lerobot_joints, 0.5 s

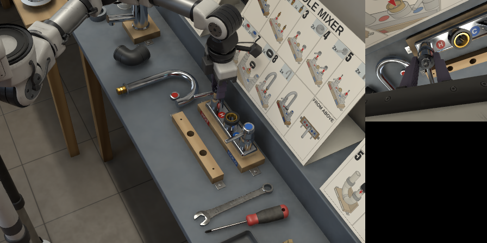R joints -40 94 83 106 84 96 124, 715 -105 112, 0 0 -100, -17 -99 0, 29. Torso joints 607. Base. Camera 214 -896 1108, 29 57 -77, 90 -45 0
{"j1.pos": -40.5, "j2.pos": 93.9, "j3.pos": 83.0, "j4.pos": 105.6, "j5.pos": 84.2, "j6.pos": 95.8, "j7.pos": 123.9, "grip.pos": 26, "t1.pos": 607.3, "forward.pos": 0.0, "left.pos": 0.0, "turn_left.pos": 0.0}

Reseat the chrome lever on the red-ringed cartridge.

{"j1.pos": -40.4, "j2.pos": 94.7, "j3.pos": 82.1, "j4.pos": 105.5, "j5.pos": 83.3, "j6.pos": 96.5, "j7.pos": 123.8, "grip.pos": 0, "t1.pos": 607.6, "forward.pos": 0.1, "left.pos": 0.0, "turn_left.pos": 0.0}
